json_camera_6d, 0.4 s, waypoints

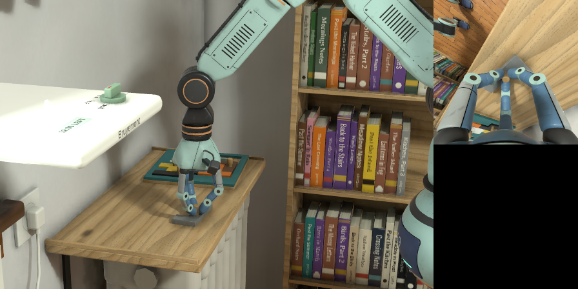R -41 127 1478, -1 95 30, -99 -5 12, 8, tips 0 -11 146, 10 6 146, -11 7 146. Camera 1443, 1 -95 -31
{"arm": {"position": [-0.041, 0.127, 1.478], "rotation": [-0.126, 0.299, -0.946, -0.992, -0.047, 0.117], "gripper": 0.008, "thumb": [0.000, -0.011, 0.146], "index": [0.010, 0.006, 0.146], "middle": [-0.011, 0.007, 0.146]}}

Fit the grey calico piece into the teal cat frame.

{"arm": {"position": [-0.041, 0.124, 1.477], "rotation": [-0.126, 0.300, -0.946, -0.992, -0.047, 0.117], "gripper": 0.000, "thumb": [0.000, -0.002, 0.141], "index": [-0.003, -0.002, 0.138], "middle": [0.003, -0.001, 0.138]}}
